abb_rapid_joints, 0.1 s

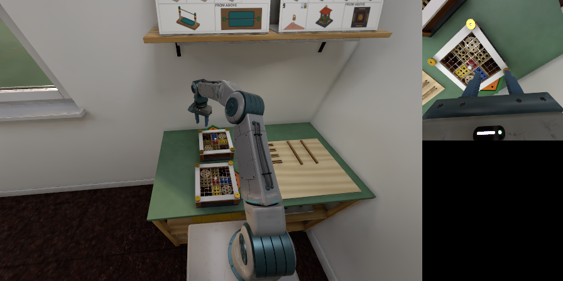R joints 0 53 28 61 -23 71 56, 698 148 212, 0 0 -100, 51 86 0, 49. Torso joints 560. Base. Camera 4 144 773, 69 -5 -72, -7 -100 0
MoveAbsJ [0.4,52.6,28.1,61.1,-23.3,71.4,56.0], vmax, fine, tool0;
g_MoveTo 49.3;
Set_torso [559.8];
Set_base [0.0,0.0,0.0];

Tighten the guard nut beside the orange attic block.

MoveAbsJ [1.0,51.8,29.0,61.9,-23.5,71.8,52.1], vmax, fine, tool0;
